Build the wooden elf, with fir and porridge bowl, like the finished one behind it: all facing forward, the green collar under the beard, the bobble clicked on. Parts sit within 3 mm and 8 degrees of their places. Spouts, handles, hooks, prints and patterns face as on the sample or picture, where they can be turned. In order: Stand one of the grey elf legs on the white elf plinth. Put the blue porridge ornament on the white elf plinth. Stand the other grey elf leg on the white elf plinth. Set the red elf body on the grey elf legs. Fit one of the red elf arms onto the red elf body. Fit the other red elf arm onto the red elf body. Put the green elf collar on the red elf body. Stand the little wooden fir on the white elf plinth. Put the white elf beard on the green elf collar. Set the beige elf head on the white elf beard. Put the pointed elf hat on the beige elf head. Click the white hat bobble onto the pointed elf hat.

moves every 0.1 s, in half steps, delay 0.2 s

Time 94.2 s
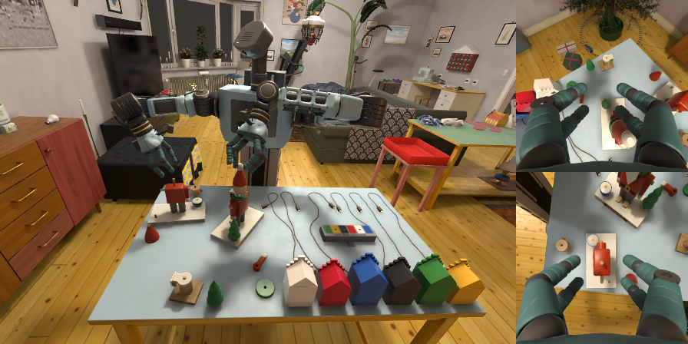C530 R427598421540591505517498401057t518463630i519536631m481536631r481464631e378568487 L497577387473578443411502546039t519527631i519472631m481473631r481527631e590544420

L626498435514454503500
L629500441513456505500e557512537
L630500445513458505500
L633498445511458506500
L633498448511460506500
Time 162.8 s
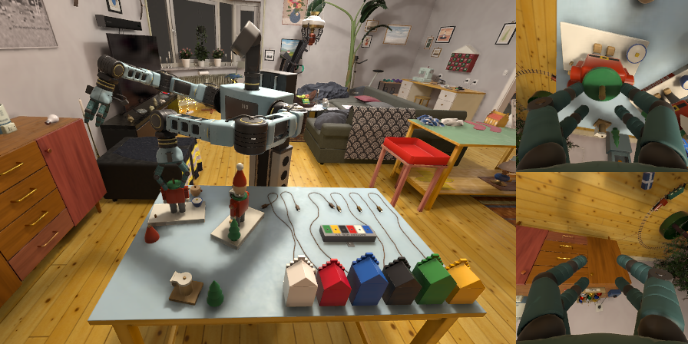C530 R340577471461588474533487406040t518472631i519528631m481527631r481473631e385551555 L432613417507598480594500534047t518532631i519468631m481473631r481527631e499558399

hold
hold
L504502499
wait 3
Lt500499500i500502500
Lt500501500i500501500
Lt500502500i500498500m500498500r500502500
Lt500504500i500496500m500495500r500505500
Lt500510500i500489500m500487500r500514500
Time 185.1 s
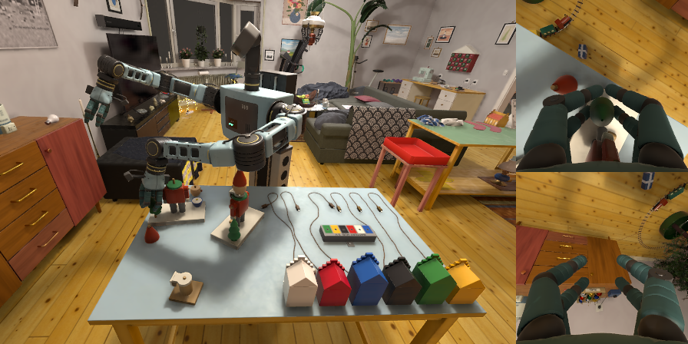C530 R340577471461588474533487406040t518472631i519528631m481527631r481473631e385551554 L409632409472594482445500584012t519517628i519488626m481480630r481521630e499571400

Lt500475487i500533478m500541474r500459474
Lt500484491i500523484m500540475r500460475
Lt500492496i500512493m500535480r500465480
Lt500498500i500503499m500527487r500473487
Lt500504502i500495503m500518493r500482493
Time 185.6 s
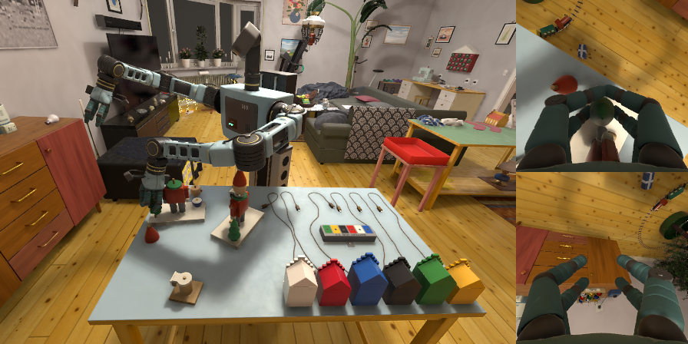C530 R340577471461588474533487406040t518472631i519528631m481527631r481473631e385551554 L409632409472594482445500584000t519508625i519497622m481481630r481520630e499571400

Lt500510504i500487505m500509497r500491497
Lt500514505i500480507m500499500r500500501
Lt500505502i500492503m500509497r500490497
Lt500489495i500515493m500525489r500474488
Lt500475487i500533479m500539477r500460476
Lt500478488i500531480m500541474r500460474
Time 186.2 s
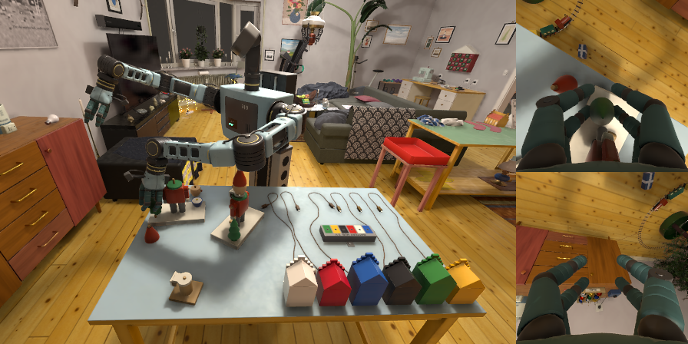C530 R340577471461588474533487406040t518472631i519528631m481527631r481473631e385551554 L409632409472594482445500584012t519516628i519487627m481480630r481520630e499571400

Lt500489494i500517489m500539476r500461476
Lt500494497i500509495m500533482r500468482
Lt500500501i500501500m500525489r500476489
Lt500506503i500493503m500516494r500484494
Lt500512504i500484506m500506498r500494498
Lt500514505i500480507m500499500r500501500
Lt500501500i500498501m500514495r500486495
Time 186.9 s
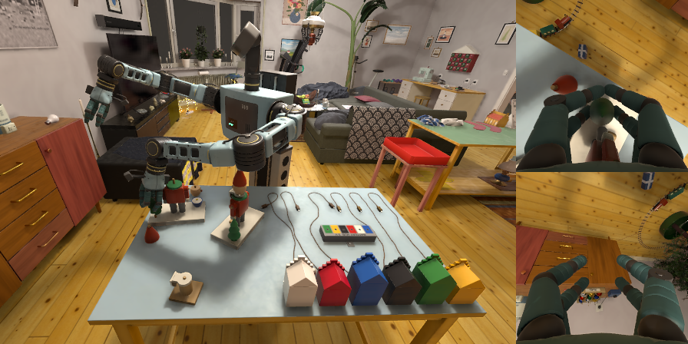C530 R340577471461588474533487406040t518472631i519528631m481527631r481473631e385551554 L409632409472594482445500584012t519517628i519488626m481480630r481521630e499571400

Lt500484493i500521489m500530485r500470485
Lt500474486i500535477m500541475r500459475
Lt500480490i500528482m500540475r500460475
Lt500490495i500514491m500537478r500463478
Lt500496499i500506498m500529485r500470485
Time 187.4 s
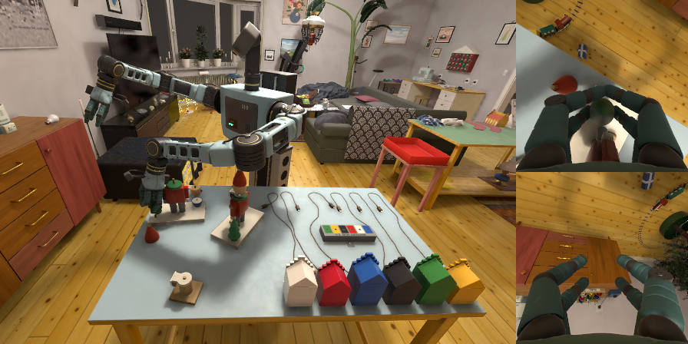C530 R340577471461588474533487406040t518472631i519528631m481527631r481473631e385551554 L409632409472594482445500584000t519509625i519497622m481481630r481520630e499571400

Lt500502501i500497502m500521491r500479491
Lt500508503i500489505m500512496r500488496
Lt500513505i500481507m500502500r500498500
Lt500509504i500487505m500505499r500495499
Lt500493497i500509496m500522491r500478491
Lt500478489i500530482m500537479r500463479
Lt500476487i500533478m500541474r500459474
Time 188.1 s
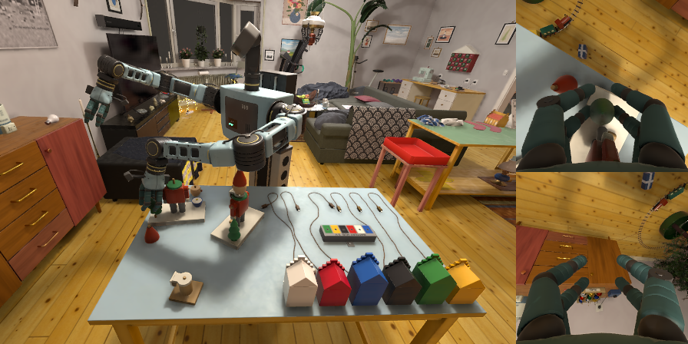C530 R340577471461588474533487406040t518472631i519528631m481527631r481473631e385551554 L409632409472594482445500584016t519517629i519485627m481480630r481520630e499571400

Lt500487493i500519487m500539475r500461475
Lt500493497i500510494m500533481r500466481
Lt500499500i500502499m500525488r500474488
Lt500505503i500494504m500516494r500483494
Lt500511504i500485506m500507498r500493498
Lt500514505i500480507m500499500r500501500
Lt500502501i500496502m500512496r500488496
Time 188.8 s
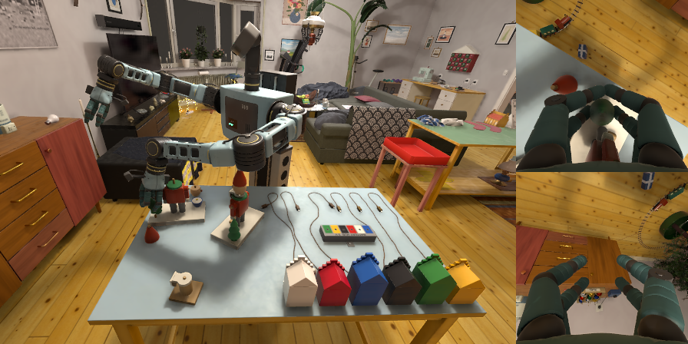C530 R340577471461588474533487406040t518472631i519528631m481527631r481473631e385551554 L409632409472594482445500584000t519511627i519495624m481480630r481520630e499571400

Lt500486494i500518491m500528487r500472487
Lt500474485i500535477m500541474r500459474
Lt500480488i500529480
Lt500490495i500515491m500537478r500463478
Lt500497499i500506497m500529485r500470485
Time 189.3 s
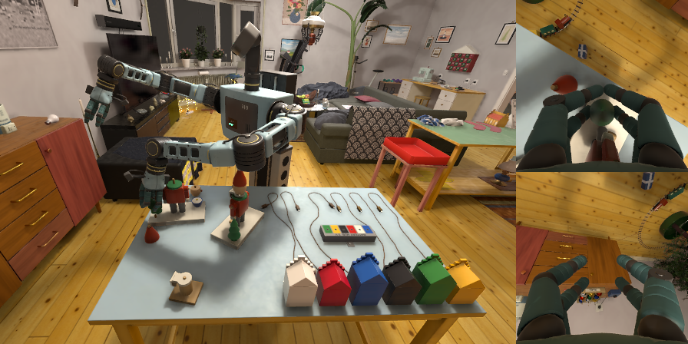C530 R340577471461588474533487406040t518472631i519528631m481527631r481473631e385551554 L409632409472594482445500584000t519508624i519498622m481481630r481519630e499571400

Lt500503502i500498502m500521491r500479491
Lt500508504i500489505m500511496r500488496
Lt500513505i500481507m500501500r500498500
Lt499507503i500489504m500507498r500492498
Lt499492496i500510495m500523490r500477490
Lt500478489i500530482m500537479r500463479
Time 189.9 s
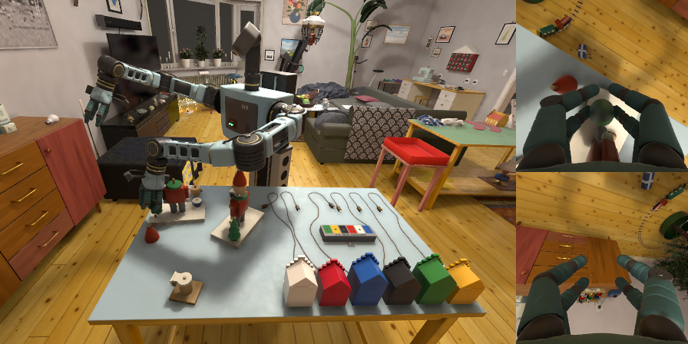C530 R340577471461588474533487406040t518472631i519528631m481527631r481473631e385551554 L409632409472594482445500584019t519519630i519484628m481479630r481521630e499571400

Lt500477487i500531479m500541474r500460474
Lt500487493i500519487m500539475r500461475
Lt500494497i500509495m500532482r500468482
Lt500500501i500501500m500524489r500476489
Lt500506503i500492504m500515495r500485495
Lt500512505i500484507m500505499r500495499
Lt500514504i500481507m500499500r500501500
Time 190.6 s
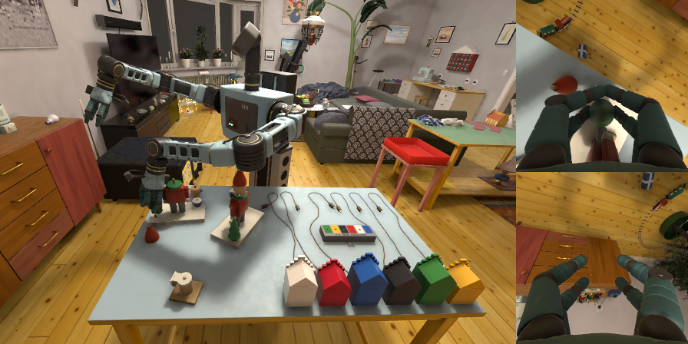C530 R340577471461588474533487406040t518472631i519528631m481527631r481473631e385551554 L409632409472594482445500584000t518510626i519496623m481480630r481520630e499571400

Lt500499499i500500499m500515494r500485494
Lt500483492i500522488m500531485r500470485
Lt500474486i500535477m500541474r500459474
Lt500482490i500526482
Lt500491495i500514491m500536478r500463478
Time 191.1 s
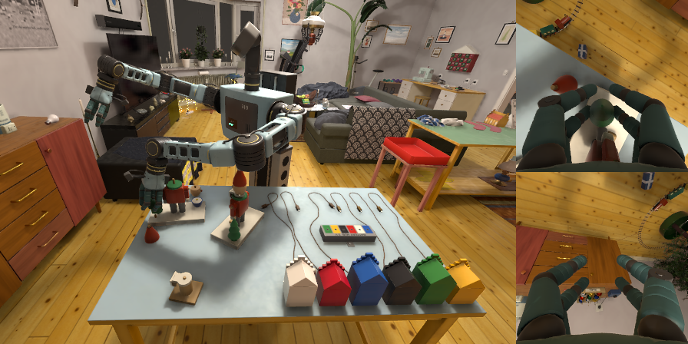C530 R340577471461588474533487406040t518472631i519528631m481527631r481473631e385551554 L409632409472594482445500584000t518509625i519496623m481481630r481520630e499571400

Lt500497499i500506497m500529485r500471485
Lt500503502i500497502m500521491r500479491
Lt500508504i500489505m500511496r500489496
Lt500513505i500481507m500501500r500499500
Lt500507503i500489505m500508498r500492498
Lt500491496i500511495m500524490r500476490
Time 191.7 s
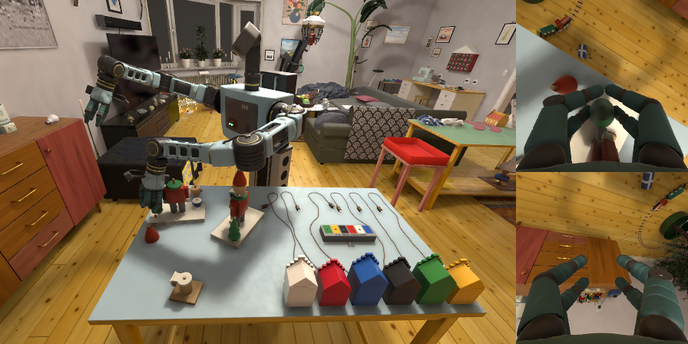C530 R340577471461588474533487406040t518472631i519528631m481527631r481473631e385551554 L409632409472594482445500584011t518516628i519489626m481480630r481520630e499571400

Lt500477488i500531481m500538478r500462478
Lt500478488i500531479m500540474r500459474
Lt500489494i500518488m500538476r500461476
Lt500495498i500509495m500532483r500468483
Lt500501501i500501500m500524489r500476489
Lt500506503i500493504m500515495r500485495
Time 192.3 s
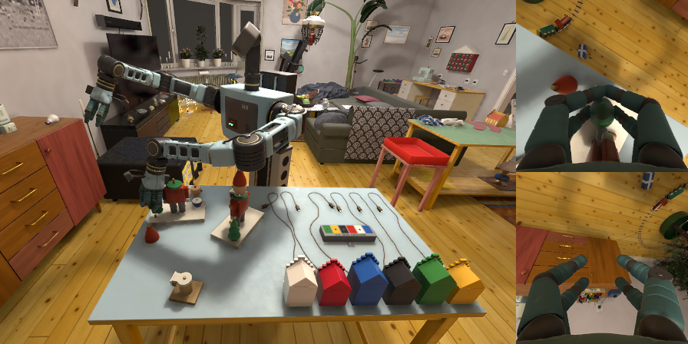C530 R340577471461588474533487406040t518472631i519528631m481527631r481473631e385551554 L409632409472594482445500584000t518508624i519498622m481481630r481519630e499571400

Lt500512504i500484506m500505498r500495498
Lt500512504i500483506m500503499r500497499
Lt500498499i500502499m500518493r500482493
Lt500482492i500523487m500532483r500468483
Lt500475487i500533478m500540474r500459474
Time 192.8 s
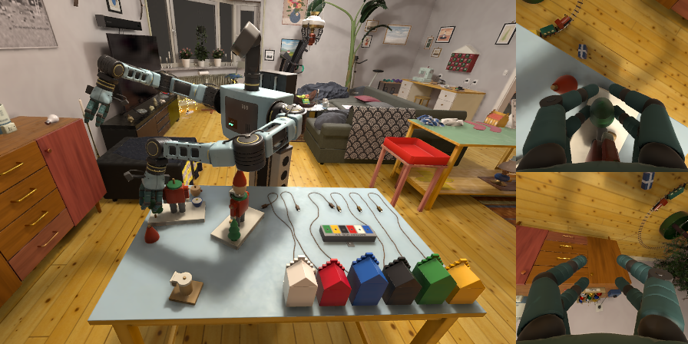C530 R340577471461588474533487406040t518472631i519528631m481527631r481473631e385551554 L409632409472594482445500584020t518520629i519484628m481480630r481521630e499571400

Lt500483491i500524484
Lt500493496i500512493m500534481r500466481
Lt500499500i500503499m500526488r500474488
Lt500505502i500495503m500517493r500482493
Lt500510505i500486506m500507498r500492498
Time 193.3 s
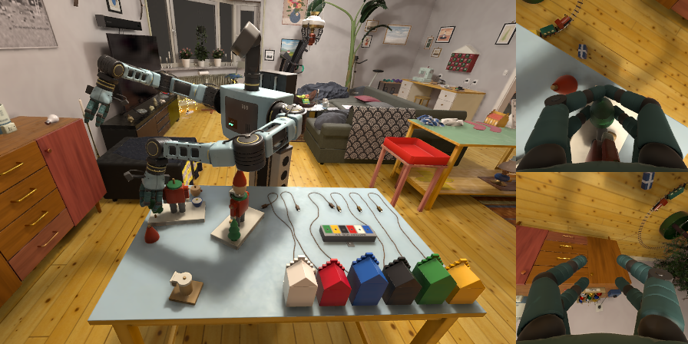C530 R340577471461588474533487406040t518472631i519528631m481527631r481473631e385551554 L409632409472594482445500584000t518508625i519497622m481481629r481519630e499571400

Lt500514505i500480507m500499500r500501500
Lt500503501i500495502m500511496r500489496
Lt500487494i500517492m500527488r500473488
Lt500474486i500535478m500540475r500460475
Li500529480m500540474r500460474
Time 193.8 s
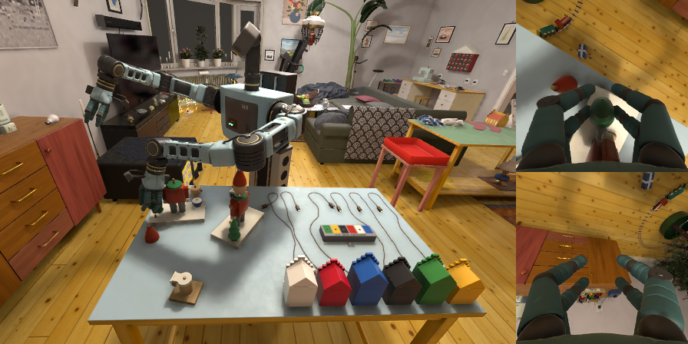C530 R340577471461588474533487406040t518472631i519528631m481527631r481473631e385551554 L409632409472594482445500584017t518518629i519485628m481480630r481520630e499571400

Lt500489495i500517489m500538477r500462477
Lt500496498i500508495m500530484r500469484
Lt500502501i500500501m500522490r500477490
Lt500507503i500492503m500513495r500486495
Lt500513505i500483506m500503499r500496499
Li500483506m500501500r500499500
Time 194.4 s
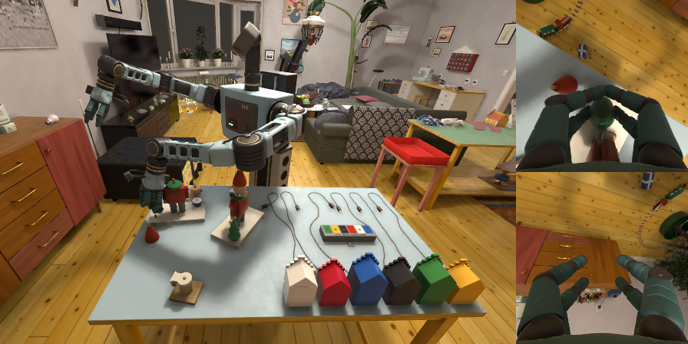C530 R340577471461588474533487406040t518472631i519528631m481527631r481473631e385551554 L409632409472594482445500584000t518510625i519496623m481481629r481520630e499571400

Lt500496499i500504499m500518494r500482494
Lt500480490i500526485m500534482r500466482
Lt500475486i500534477m500541474r500459474
Lt500484491i500523484m500539475r500461475
Lt500493497i500513493m500534481r500465480
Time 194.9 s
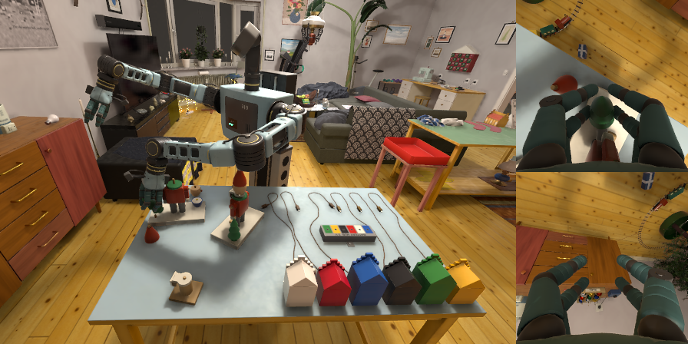C530 R340577471461588474533487406040t518472631i519528631m481527631r481473631e385551554 L409632409472594482445500584000t518508624i519497622m481481630r481519630e499571400

Lt500499500i500505498m500526487r500473486
Lt500504502i500496502m500518493r500481492
Lt500510504i500488505m500508497r500491497
Lt500514505i500480507m500499500r500501500
Lt500505502i500492503m500509497r500491497
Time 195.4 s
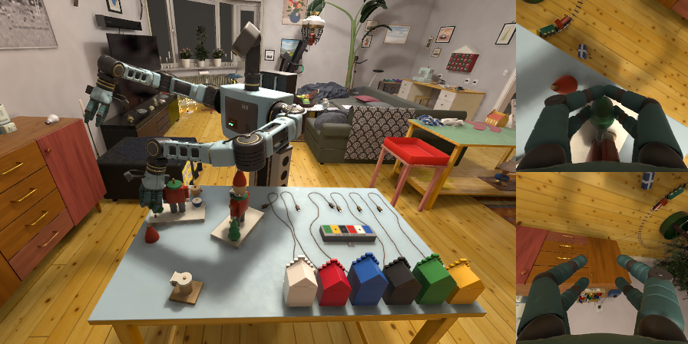C530 R340577471461588474533487406040t518472631i519528631m481527631r481473631e385551554 L409632409472594482445500584002t518512627i519493624m481481630r481520630e499571400

Lt500489496i500515493m500525489r500474489
Lt500475487i500534479m500539477r500461476
Lt500478488i500531479m500540474r500460474
Lt500489494i500517489m500537477r500462477
L503494500t500495498i500509495m500530484r500469483
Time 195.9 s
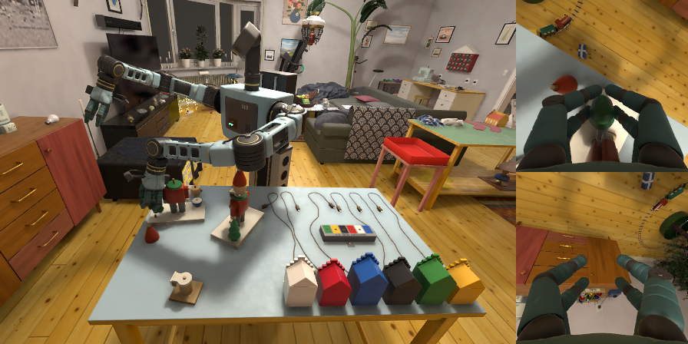C530 R340577471461588474533487406040t518472631i519528631m481527631r481473631e385551554 L409632409472594482445500584000t518507624i519497622m481482629r481519630e499571400

L504478496m500529485r500469484
L510456488498500504500i500510495
L523428469494502511500r500470484
L537412448488504520500i500510495
L551408429484508527500t500494498m500529486r500470485
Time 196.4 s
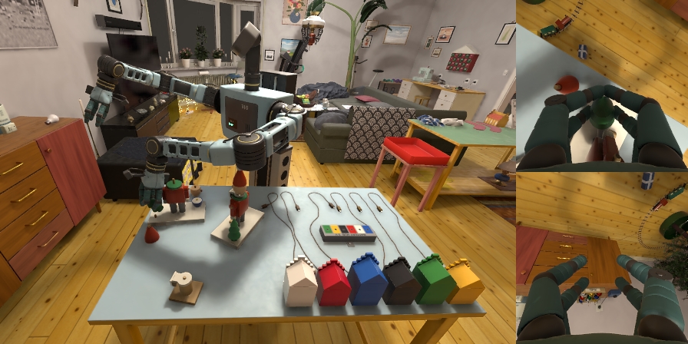C530 R340577471461589474533487406040t518472631i519528631m481527631r481473631e385551554 L410627408471594482445499584000t518508625i519497623m481481629r481520630e501568398

L560418415479510531500i500510495m500528486
L569440401479510533500r500471485
L573474391479510536500t500495498i500508496m500526487r500472487e637500469
L573514391481510538500t500502501i500500501m500518493r500481493e638520482
L570550397481510538500t500508503i500491504m500508498r500491497
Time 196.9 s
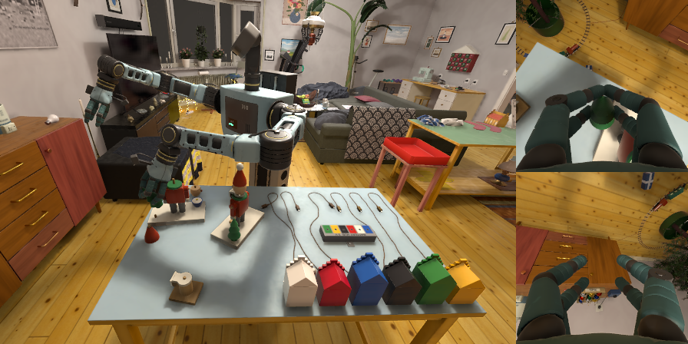C530 R340577471461588474533487407040t518472631i519528631m481527631r481473631e385551555 L421611391451583473450499587000t518508626i519497624m481481629r481520630e526564388

L564580411482510536500t500513504i500482506m500499500r500500499
L554596426484508532500t500506502i500490503m500506498r500493498
L542598443487508527500t500494498i500508497m500519493r500481493
L532590458490506521500t500481491i500526485m500532483r500467483
L522570474t500478488i500532479m500539476r500461476
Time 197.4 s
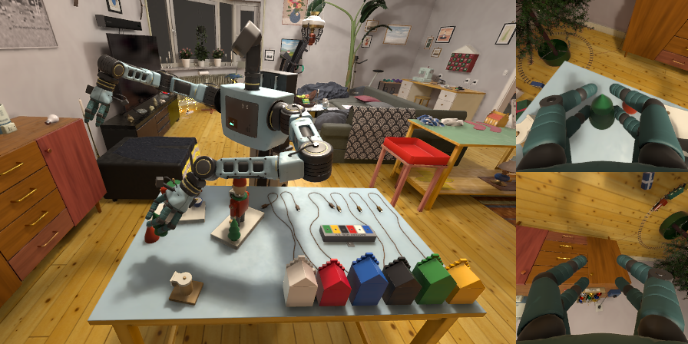C530 R340577471461588474533487406040t518472631i519528631m481527631r481473631e385551555 L433623371430563467457499590017t518518629i519484628m481480630r481520630e548574389

L513550488t500486493i500520487m500537478r500463478
L507526496t500491496i500515492m500533482r500466481
L503512500t500493497i500512493m500530484r500468483
Lt500494498i500511495m500528486r500470485
Lt500496498i500508496m500526488r500473487
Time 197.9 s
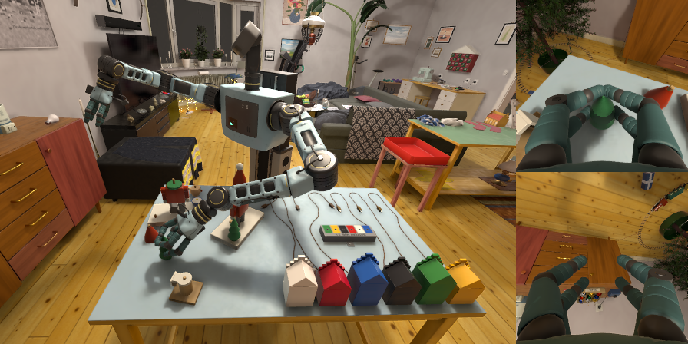C530 R340577471461588474533488406040t518472631i519528631m481527631r481473631e385551555 L437635366425556466459499591000t518507625i519497624m481482629r481520630e551579391

Lt500497499i500507497m500524489r500475489
Lt500498499i500505497m500522490r500476490
Lr500477490
L501498501t500498499i500504498m500521491r500478491
L500498503t500499499i500503498m500520491
Lm500520492r500479491
hold
Lt500497499i500505498m500522491r500477490
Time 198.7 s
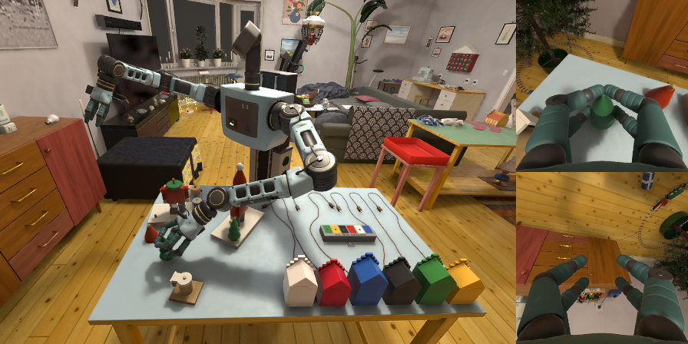C530 R340577471461588474533488406040t518472631i519528631m481527631r481473631e385551555 L436635366425557466459499591000t518508626i519496624m481481630r481520630e550579391

Lt500496498i500507496m500524489r500475488
hold
Lt500499500i500502499m500519492r500480492
L501504501499500501500t500506503i500493503m500509497r500490497
L501512501t500512504i500484506m500499500r500500501
L503518503t500510504i500486505m500501500r500499500
L504518502500500503500t500498499i500502499m500513496r500487495
L504514502t500485493i500521489m500527488r500473487
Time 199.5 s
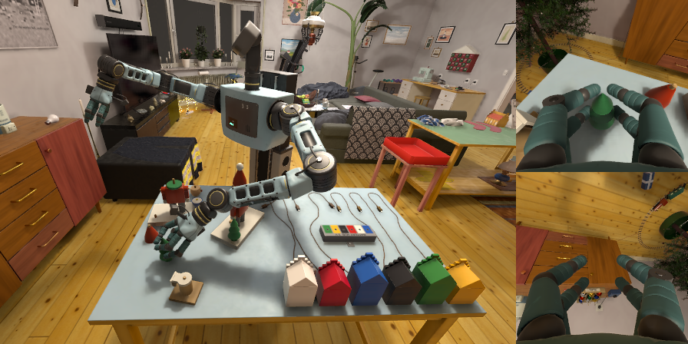C530 R340577471461588474533488406040t518472631i519528631m481527631r481473631e385551555 L436637366424556466459499591017t518518630i519485629m481479630r481521631e550581391

Lt500476487i500534478m500539476r500461476
L501502501t500484491i500524484m500537478r500463478
Lt500491496i500515491m500533481r500465481
Lt500493497i500513493m500530484r500468483
Lt500494498i500511494m500529485r500470484
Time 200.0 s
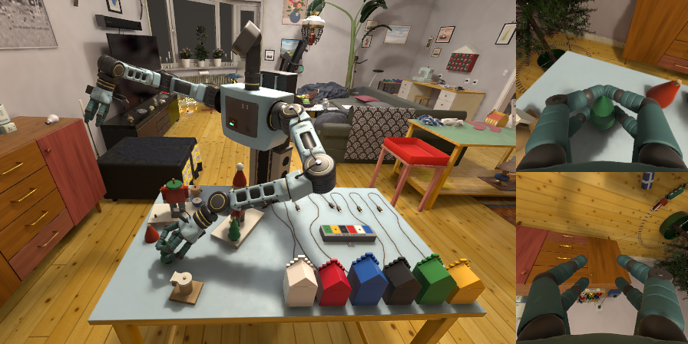C530 R340577471461588474533488406040t518472631i519528631m481527631r481473631e385551555 L436639366424555466459499591000t518507625i519497624m481482629r481520630e550582391

Lt500495498i500510494m500528486r500471485
Lt500504502i500498501m500515494r500483493
Lt500520505i500479506m500495500r500504500
Lt500528505i500468507m500483502r500516501
Li500469505m500481501r500518501
Li500482502r500515501
